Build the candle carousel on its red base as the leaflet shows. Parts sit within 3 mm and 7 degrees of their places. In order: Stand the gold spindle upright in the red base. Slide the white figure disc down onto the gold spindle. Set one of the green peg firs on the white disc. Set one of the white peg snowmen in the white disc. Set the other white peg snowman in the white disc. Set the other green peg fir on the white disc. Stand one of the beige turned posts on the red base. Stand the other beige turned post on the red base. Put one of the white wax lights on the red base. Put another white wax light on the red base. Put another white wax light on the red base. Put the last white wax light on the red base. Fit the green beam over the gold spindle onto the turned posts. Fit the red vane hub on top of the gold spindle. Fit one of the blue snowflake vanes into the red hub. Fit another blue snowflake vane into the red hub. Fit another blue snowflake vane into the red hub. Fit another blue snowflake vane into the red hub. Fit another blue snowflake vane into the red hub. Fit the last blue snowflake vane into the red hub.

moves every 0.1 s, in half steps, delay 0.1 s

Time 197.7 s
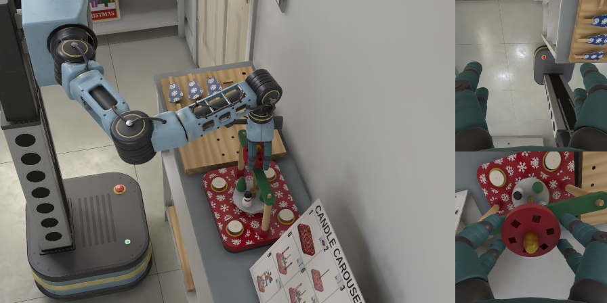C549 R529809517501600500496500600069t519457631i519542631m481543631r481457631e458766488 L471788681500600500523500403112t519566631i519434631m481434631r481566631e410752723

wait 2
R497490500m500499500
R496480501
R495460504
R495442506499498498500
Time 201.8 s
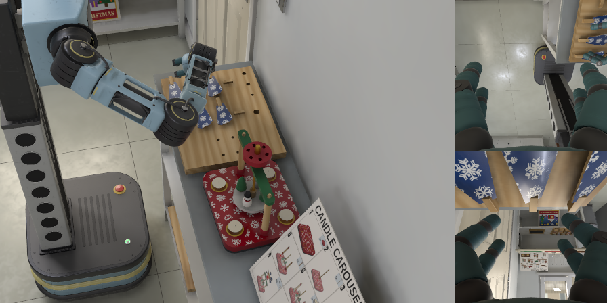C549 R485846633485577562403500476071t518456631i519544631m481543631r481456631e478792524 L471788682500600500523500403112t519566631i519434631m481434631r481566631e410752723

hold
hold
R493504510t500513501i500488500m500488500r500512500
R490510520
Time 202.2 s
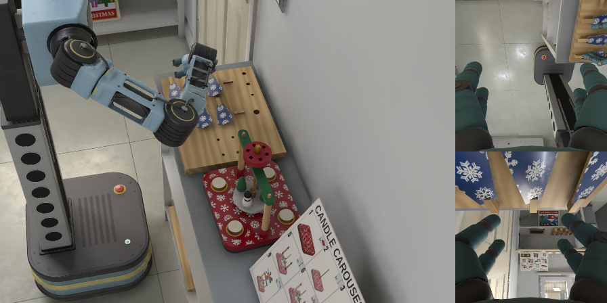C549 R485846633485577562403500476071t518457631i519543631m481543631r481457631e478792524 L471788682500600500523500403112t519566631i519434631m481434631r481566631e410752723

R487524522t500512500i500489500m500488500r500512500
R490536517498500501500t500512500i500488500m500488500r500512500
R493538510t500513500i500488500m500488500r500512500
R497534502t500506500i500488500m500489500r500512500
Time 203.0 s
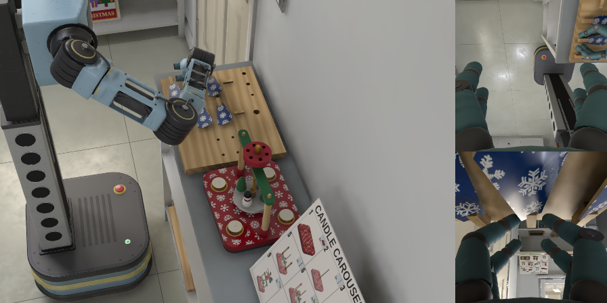C549 R483854637484577562403499476024t518481631i519521631m481521631r481479631e477796529 L471788682500600500523500403112t519566631i519434631m481434631r481566631e410752723

Rt500503500i500494499m500494499r500506499
Rt500506498i500489497m500489497r500511497
Rt500504501i500496501m500496501r500503501
Rt500503501i500498501m500498501r500502501
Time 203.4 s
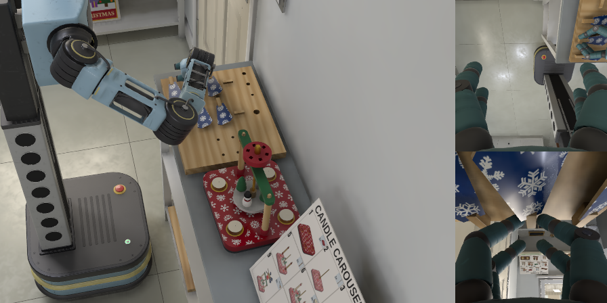C549 R483854637484577562403499476011t518486630i519513629m481512629r481487629e477796529 L471788682500600500523500403112t519566631i519434631m481434631r481566631e410752723

Rt500497501i500504502m500499502r500501502
Rm500497501r500503501
Rm500496500r500504500
Rm500495500r500505500
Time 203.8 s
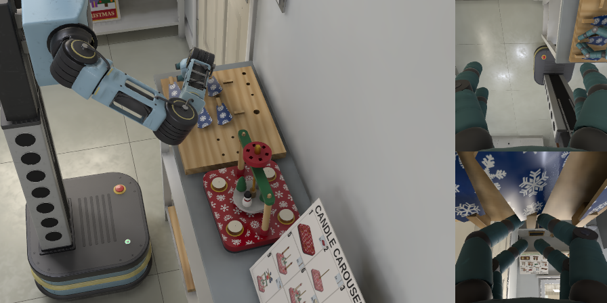C549 R483854637484577562403499476015t518484631i519515631m481511631r481489631e477796529 L471788682500600500523500403112t519566631i519434631m481434631r481566631e410752723

Ri500501500m500495500r500505500
Rm500495500r500505500
Rt500502500i500496499m500498499r500502499
Rt500506498i500489496m500492496r500508496
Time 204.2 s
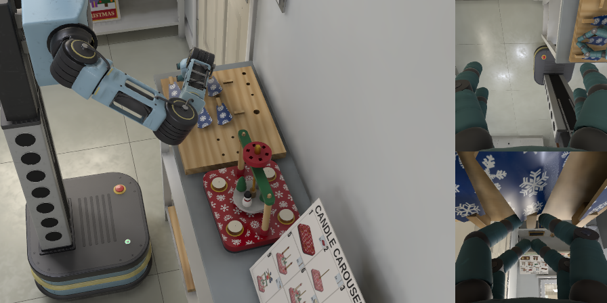C549 R483854637484577562403499476017t518483631i519516631m481507632r481493631e477796529 L471788682500600500523500403112t519566631i519434631m481434631r481566631e410752723

Rt500505500i500494500m500497500r500503500
Rt500504500i500499500m500498500
Rt500502500i500497499m500495498r500505498
Rt500505497i500489495m500488494r500511494
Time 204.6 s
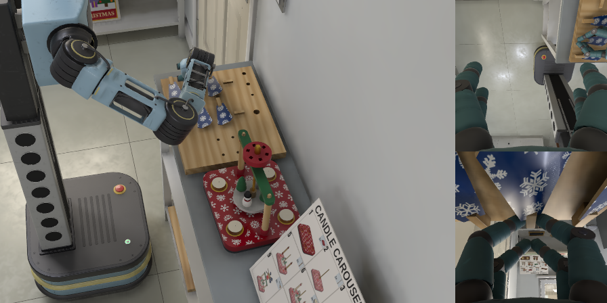C549 R483854637484577562403499476009t518487631i519513631m481507632r481493632e477796529 L471788682500600500523500403112t519566631i519434631m481434631r481566631e410752723

Rt500508496i500484492m500483491r500516491
Ri500485493m500484491
Rt500509496i500485493m500483491r500516491
Rr500516492
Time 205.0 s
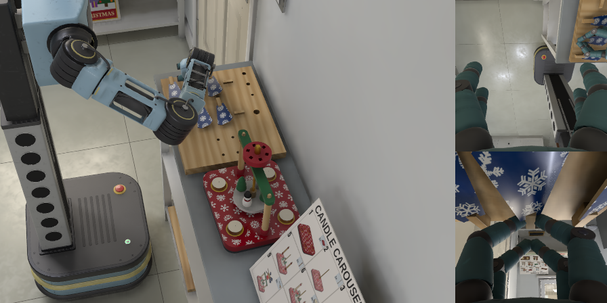C549 R483854637484577562403499476007t518488630i519511630m481505631r481494631e477796529 L471788682500600500523500403112t519566631i519434631m481434631r481566631e410752723

hold
Ri500485494
hold
hold
R499488498
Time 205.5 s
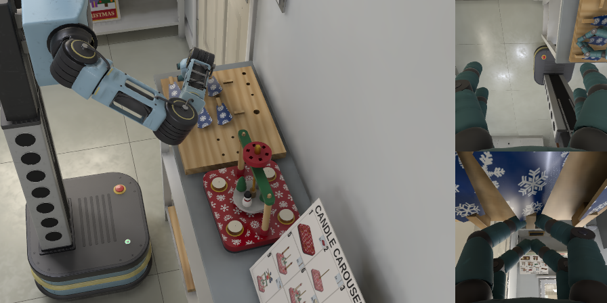C549 R483854637484577562403499476007t518488630i519511630m481505631r481494631e477796529 L471788682500600500523500403112t519566631i519434631m481434631r481566631e410752723

R499474498
R499460498
R501448494
R510432480502508499500
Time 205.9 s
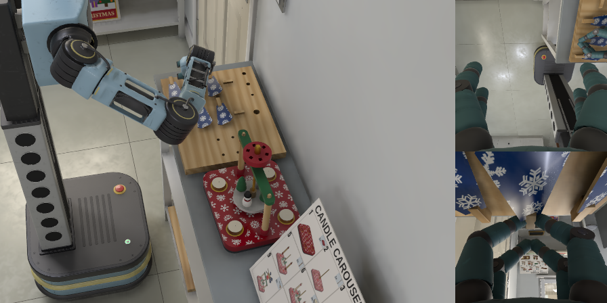C549 R483851637484577562403499476007t518488630i519511630m481505631r481494631e478795528 L471788682500600500523500403112t519566631i519434631m481434631r481566631e410752723

R521420461502518499500
R536416438500528500500e496452432
R546418418499536498500
R550426407499542498500
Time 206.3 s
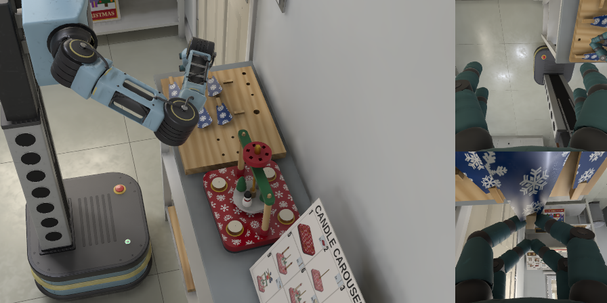C549 R486839631490577563401500484007t518488630i519511630m481505631r481494631e478789521 L471788682500600500523500403112t519566631i519434631m481434631r481566631e410752723

R552434403500546500500
R548442404500548500500
R544448406500550500500
R540454410500550500500
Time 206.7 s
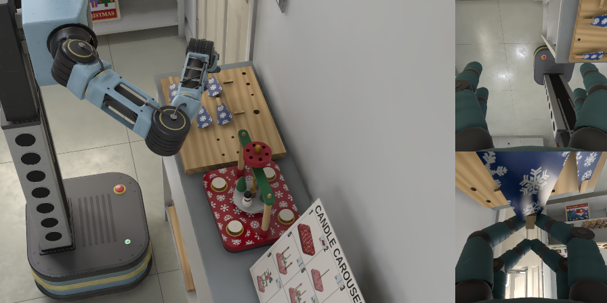C549 R495827616507577564400501509007t518488630i519511630m481505631r481494631e473782507 L471788682500600500523500403112t519566631i519434631m481434631r481566631e410752723

R536456412499550498500
R533458415497550500500
R529460415497550500500
R526462415498550501500
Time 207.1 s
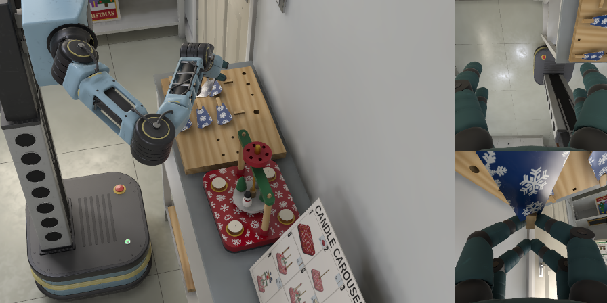C549 R502820601525577558407501538007t518488630i519511630m481505631r481494631e466777496 L471788682500600500523500403112t519566631i519434631m481434631r481566631e410752723

R524462416500550500500
R523464417500550500500
R522464416499548498500
R520466414497548500500
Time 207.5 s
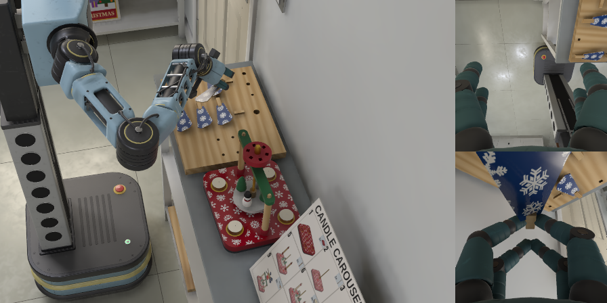C549 R507814587540577549422501563007t518488630i519511630m481505631r481494631e459772488 L471788682500600500523500403112t519566631i519434631m481434631r481566631e410752723

R519466416497550500500
R518466414498550501500
R516468412498550501500
R517468410498550501500
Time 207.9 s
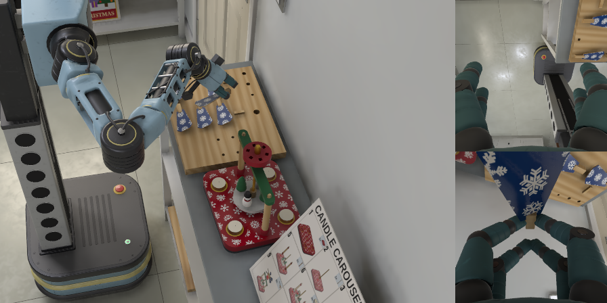C549 R511808572552578535443502582007t518488630i519511630m481505631r481494631e451768483 L471788681500600500523500403112t519566631i519434631m481434631r481566631e410752723

R516470408497550500500
R518470404497550500500
R517470400497550500500
R517470394498550501500
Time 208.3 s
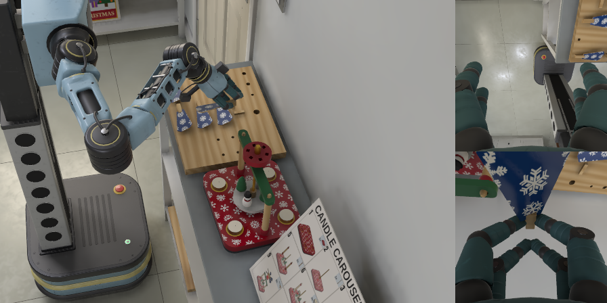C549 R515803557560578518468502595007t518488630i519511630m481505631r481494631e445765480 L471788681500600500523500403112t519566631i519434631m481434631r481566631e410752723

R518470388498550501500
R518472381498548501500
R520474374498548501500t500508497i500484492
R520478374498542501500
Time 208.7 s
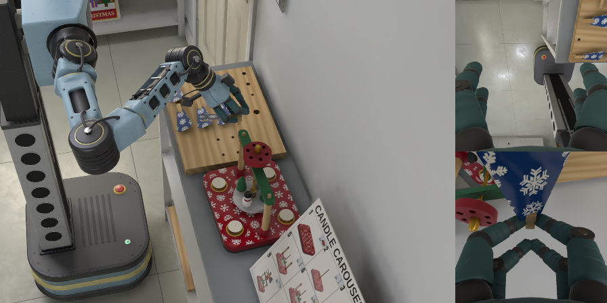C549 R518798538562579500496503600007t518488630i519511630m481505631r481494631e438762477 L471788681500600500523500403112t519566631i519434631m481434631r481566631e410752723

R518484381500536500500e467496493
R514496406499526498500
R509504436499518498500
R503506465
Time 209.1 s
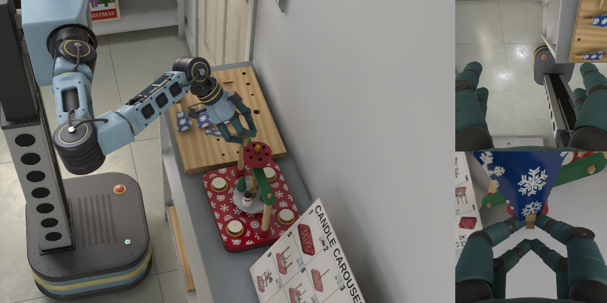C549 R522795518560579487518503598007t518488630i519510630m481505631r481494631e431761476 L471788681500600500523500403112t519566631i519434631m481434631r481566631e410752723

hold
hold
hold
hold
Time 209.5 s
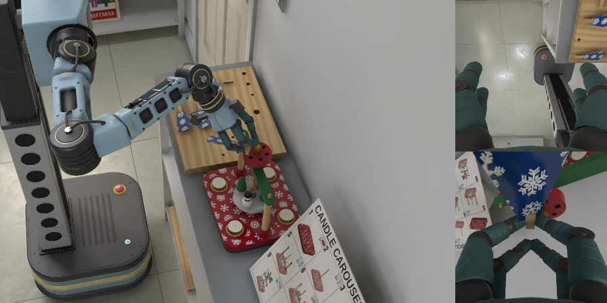C549 R522796513559579484522503598007t518488630i519510630m481505631r481494631e429761476 L471788681500600500523500403112t519566631i519434631m481434631r481566631e410752723

hold
hold
R497498502
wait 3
R500500513501500502500
R503500523
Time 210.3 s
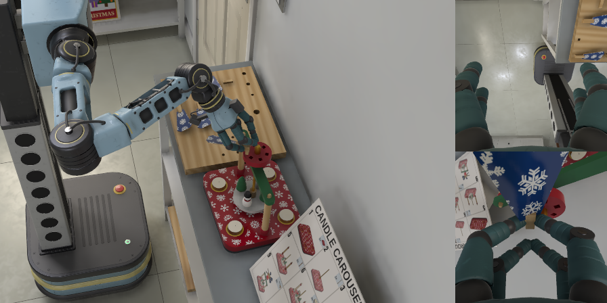C549 R522796514559579484522503598007t518488630i519510630m481505631r481494631e429761476 L471788681500600500523500403112t519566631i519434631m481434631r481566631e410752723

R503506528502498503500
R504510525
R500510517
hold
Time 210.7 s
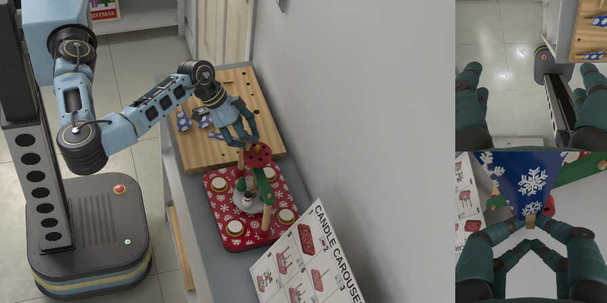C549 R523798518558580485521503598007t518488630i519510630m481505631r481494631e433761476 L472788681500600500523500403112t519566631i519434631m481434631r481566631e410752723

hold
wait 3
R499498498
R499498498502500499500
R499502498
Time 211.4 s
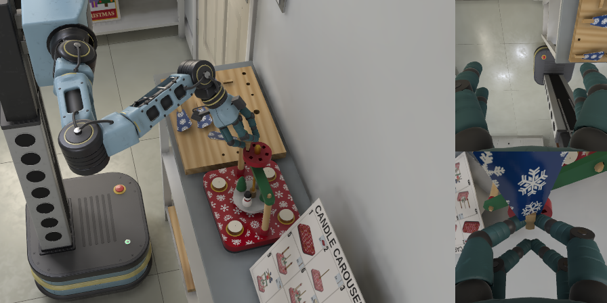C549 R523798518558580485521503598007t518488630i519510630m481505631r481494631e434762476 L471788681500600500523500403112t519566631i519434631m481434631r481566631e410752723

R497506500
R497510500
R497512500
R497512500
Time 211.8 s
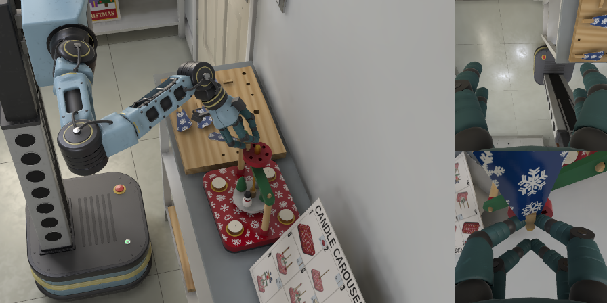C549 R523799518559580486521502598007t518488630i519510630m481505631r481494631e433762476 L471788681500600500523500403112t519566631i519434631m481434631r481566631e410752723

R497512500
R497512502
R497512502
hold
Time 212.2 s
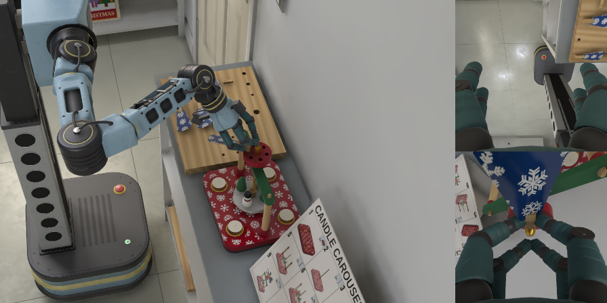C549 R523801518558580486521502598007t518488630i519510630m481505631r481494631e433762476 L471788681500600500523500403112t519566631i519434631m481434631r481566631e410752723

hold
R497500500
hold
hold
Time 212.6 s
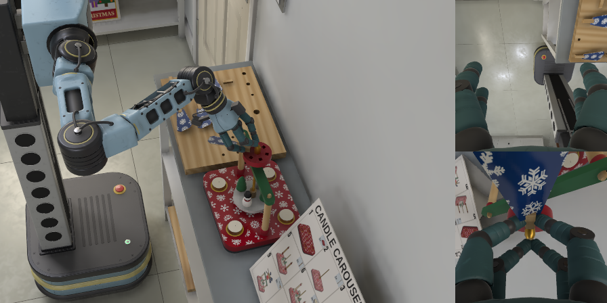C549 R523802518559580486521502598007t518488630i519510630m481505631r481494631e433762476 L471788681500600500523500403112t519566631i519434631m481434631r481566631e410752723

Rt500504498i500492496m500492496r500508496
Rt501500500i500501500m500501500r500501500
Rt500498500i500502500m500502500r500498500
Rt500496500i500504500m500504500r500496500
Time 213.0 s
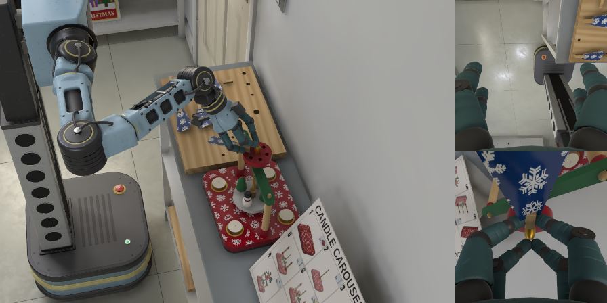C549 R523803518559580486521502598009t519487630i519512630m481507631r481494631e433762476 L471788681500600500523500403112t519566631i519434631m481434631r481566631e410752723

Rt500493500i500506500m500511500r500489500
hold
Rt500499501r500492500
Ri500502501
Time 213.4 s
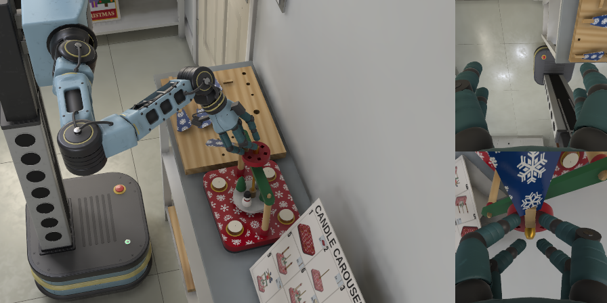C549 R523803518559580486521502598021t519480630i519517630m481516631r481484631e433762476 L471788681500600500523500403112t519566631i519434631m481434631r481566631e410752723

hold
R498496501
R498490501
R497478500
R494466502
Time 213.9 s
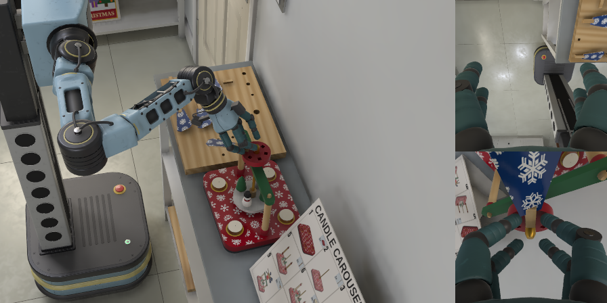C549 R523802518559580486521502598021t519482631i519519631m481518631r481482631e433762476 L471788681500600500523500403112t519566631i519434631m481434631r481566631e410752723

R488460507500504500500
R471462522500508500500
R449470541501516502500
R423484564501528504500
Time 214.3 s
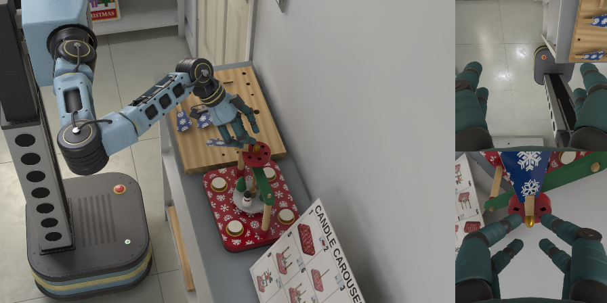C549 R522796520558580485523502597021t519482631i519519631m481518631r481482631e433761476 L471788681500600500523500403112t519566631i519434631m481434631r481566631e410752723

R401500585502542506500
R394518595502554506500
R400534600505562506500e636528563
R412554599505566506500e642508581 Le500498500
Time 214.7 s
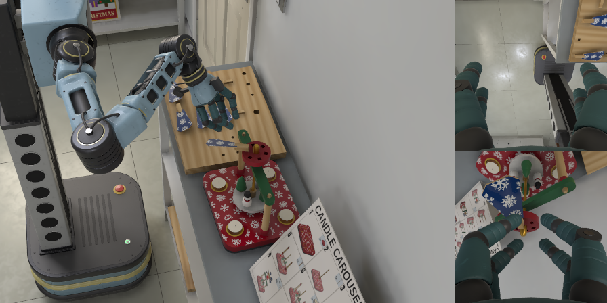C549 R507796532552582475542501591021t519482631i519519631m481518631r481482631e443763479 L471788681500600500523500403112t519566631i519434631m481434631r481566631e410752723

R428574597506570505500e639484598 Le500500500
R443594593504572505500e629472613
R457608593504572505500e616468623
R468618594505570504500e600470632
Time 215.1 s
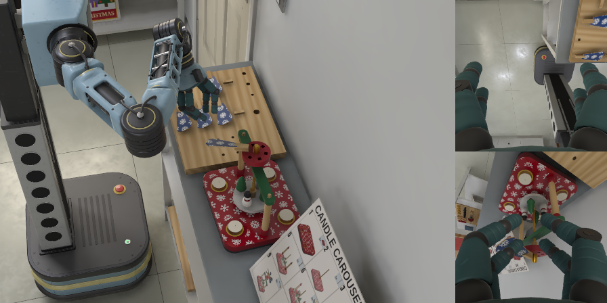C549 R494807548537584460573500568021t519482631i519519631m481518631r481482631e466763494 L472788681500600500523500403112t519566631i519434631m481434631r481566631e410752723

R478620600507564502500e585474642
R477612608506556501500e571488650
R472596619506542501500e555512652
R461578630506526501500e540534648
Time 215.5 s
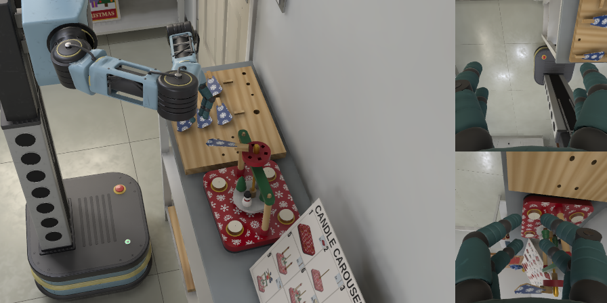C549 R490827564518585451593501536021t519482631i519519631m481518631r481482631e482759518 L471788682500600500523500403112t519566631i519434631m481434631r481566631e410752723

R451560640506514501500e524542647
R442548639
R441544630
R448540607
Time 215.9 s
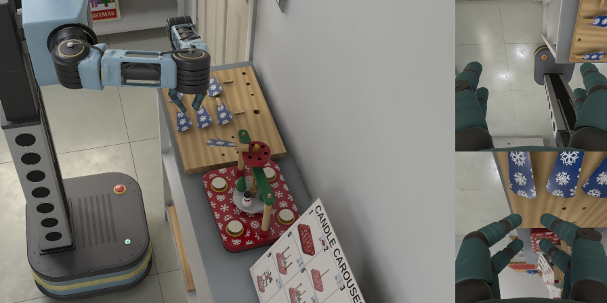C549 R483838586512586450597500524021t519482631i519519631m481518631r481482631e487765543 L471788682500600500523500403112t519566631i519434631m481434631r481566631e410752723

R463540571
R479532539
R489520516
hold
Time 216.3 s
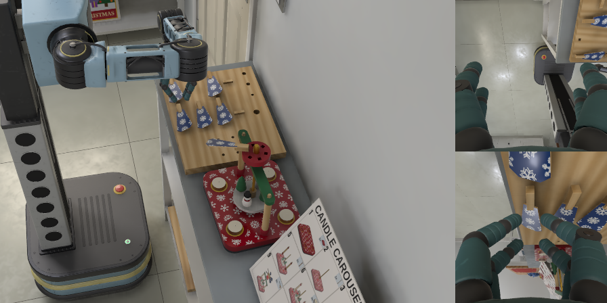C549 R476845601512586450597500524021t519482631i519519631m481518631r481482631e485771558 L471788682500600500523500403112t519566631i519434631m481434631r481566631e410752723

hold
hold
hold
hold
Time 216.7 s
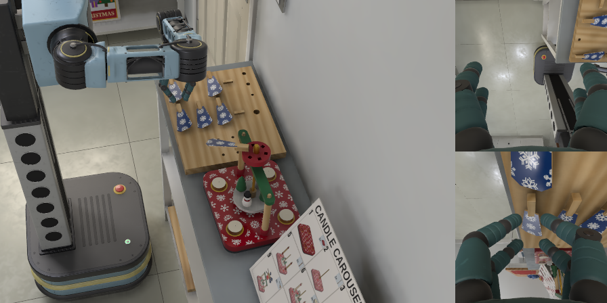C549 R476846602512586451597500524021t519482631i519519631m481518631r481482631e485772558 L471788682500600500523500403112t519566631i519434631m481434631r481566631e410752723

hold
R499500496
R501500494
hold
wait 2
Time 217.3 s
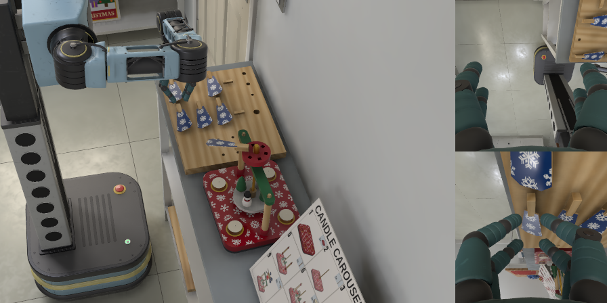C549 R476846601512586451597500524021t519482631i519519631m481518631r481482631e485772558 L471788682500600500523500403112t519566631i519434631m481434631r481566631e410752723

R501504484
R503512475
R505526471502498499500
R505536476
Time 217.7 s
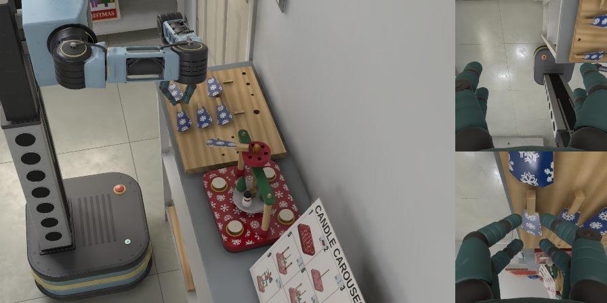C549 R476847599512586451597500524021t519482631i519519631m481518631r481482631e485772556 L471788682500600500523500403112t519566631i519434631m481434631r481566631e410752723

R501540484
R500536493
R498524497
hold
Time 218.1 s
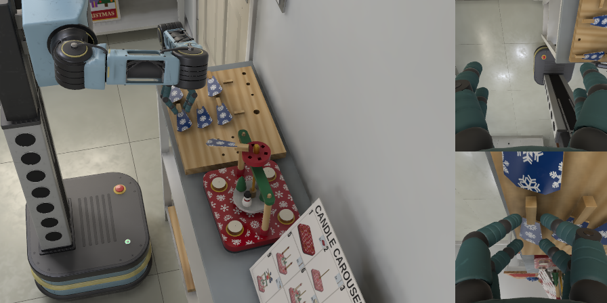C549 R477854597513587452597500525021t519482631i519519631m481518631r481482631e485775555 L471788682500600500523500403112t519566631i519434631m481434631r481566631e410752723

hold
hold
hold
Rt500505500i500494500m500494500r500505500
hold
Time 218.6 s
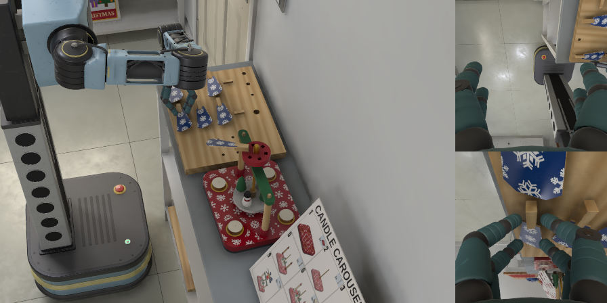C549 R477855597513587452597500525021t519482631i519519631m481518631r481482631e485776555 L471788682500600500523500403112t519566631i519434631m481434631r481566631e410752723

Rt500505500i500494500m500494500r500505500
Rt500506500i500494500m500494500r500505500
Ri500494500m500494500r500505500
Rt500500499i500499500m500494500r500505500
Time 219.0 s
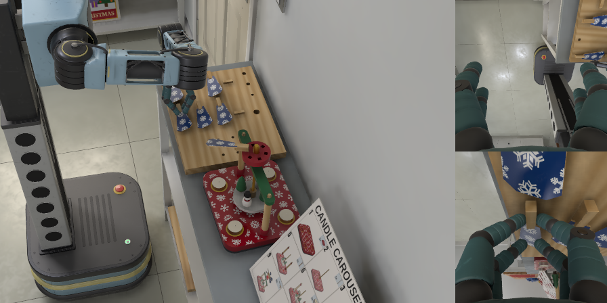C549 R477855597513587452597500525009t519488632i519513632m481511632r481488631e485776555 L471788682500600500523500403112t519566631i519434631m481434631r481566631e410752723

Ri500499499m500494500r500505500
Rt500500499r500505500
Rt500504499i500493497m500496498r500503498
Rt500508497i500487495m500491494r500509495
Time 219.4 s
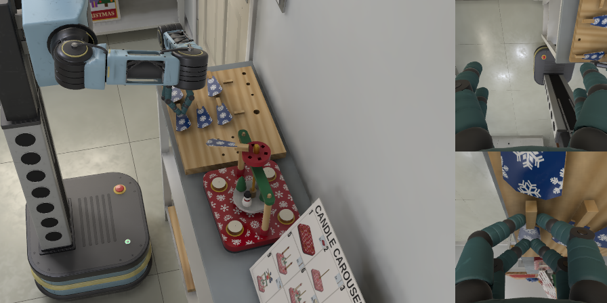C549 R477855597513587452597500525010t519487631i519513632m481506632r481492632e485776555 L471788682500600500523500403112t519566631i519434631m481434631r481566631e410752723

Rt500512495i500482492m500485491r500514492
Ri500481492m500485492r500515492
Rr500514493
Ri500482492
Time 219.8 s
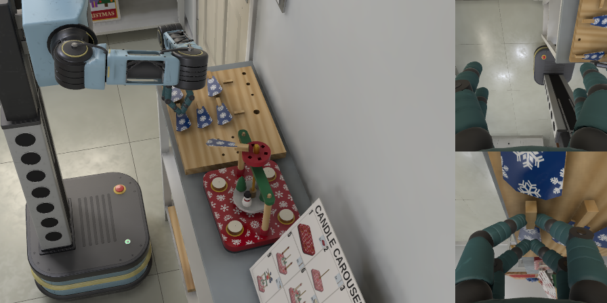C549 R477855597513587452597500525007t519488631i519511631m481504630r481493630e485776555 L471788682500600500523500403112t519566631i519434631m481434631r481566631e410752723

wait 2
R499488498
R499476498
R499460498e503474498
R498448497
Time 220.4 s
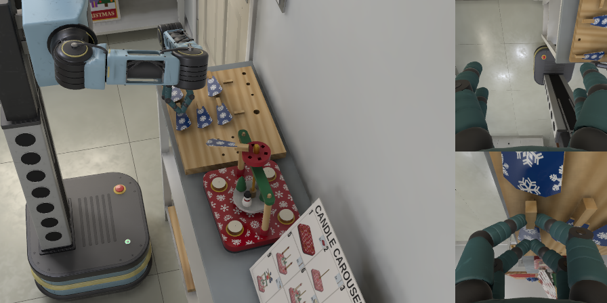C549 R477853597513587452597500525007t519488631i519511631m481504630r481493630e485775555 L471788682500600500523500403112t519566631i519434631m481434631r481566631e410752723

R501424494
R506404491e505428486 Le502498499
R516386481e503398480
R525382471497498500500e499390468
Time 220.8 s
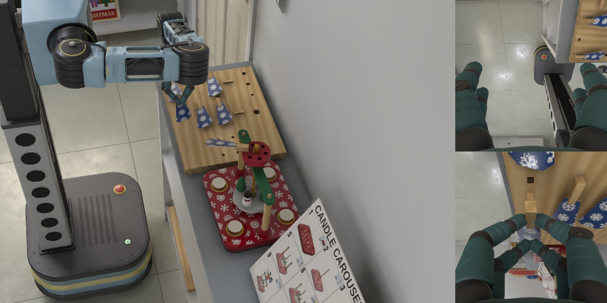C549 R477842597513587452597499525007t519488631i519511631m481504630r481493630e486768553 L471788682500600500523500403112t519566631i519434631m481434631r481566631e410752723

R539386455e494404452
R552398443497498500500e486404438
R565414430497498500500e483424425
R577428419e481446419
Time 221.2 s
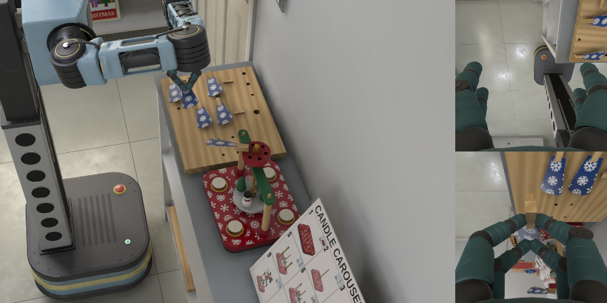C549 R483823591514587452596499527007t519488631i519511631m481504630r481493630e485751545 L471788682500600500523500403112t519566631i519434631m481434631r481566631e410752723

R584444412497496500500e481466412
R589458405e479480413
R589466402499496498500e478492414
R590470400e475496421
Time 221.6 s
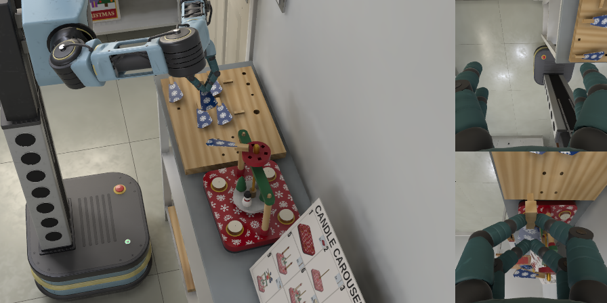C549 R497813577515586452596500528007t519488631i519511631m481504630r481493630e482743531 L471788682500600500523500403112t519566631i519434631m481434631r481566631e410752723

R587468399498496497500e473496425
R583462397e471496432
R574452396e468496434
R565442393499496498500e463496435
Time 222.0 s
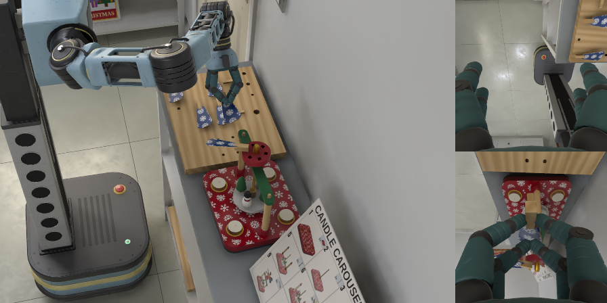C549 R512807561516586452595499530007t519488631i519511631m481504630r481493630e478742517 L471788682500600500523500403112t519566631i519434631m481434631r481566631e410752723

R552436390e459496436
R544432386e456496438
R537432384496498498500
R533434382
